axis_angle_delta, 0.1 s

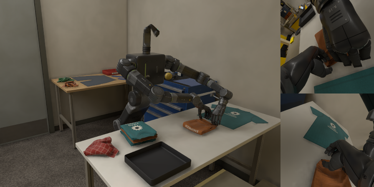R 393 278 831, 2 12 -99, 17 98 12, 26, tips 15 27 124, 21 67 125, 4 67 125, -13 68 122, -28 69 109. L 501 280 833, -2 12 -99, -11 99 13, 26, tips 15 -26 124, 21 -67 125, 4 -67 125, -13 -68 122, -28 -70 109. Base. Camera 1323 -1035 1482, -77 57 -29, 59 81 2

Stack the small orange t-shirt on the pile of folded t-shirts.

right position: 0.1 1.2 0.1; rotation: 0.71 -0.70 0.05 0.3; gripper: 2.8; thumb: 0.0 -0.1 0.0; index: 0.0 0.1 0.0; middle: 0.0 0.1 0.0; ring: 0.0 0.1 0.0; little: 0.0 0.2 0.0
left position: 0.0 1.1 0.0; rotation: 0.80 -0.60 0.04 0.2; gripper: 2.7; thumb: 0.0 0.1 0.0; index: 0.0 -0.1 0.0; middle: 0.0 0.0 0.0; ring: 0.0 -0.1 0.0; little: 0.0 -0.1 0.0
base: 0.0 0.0 0.0
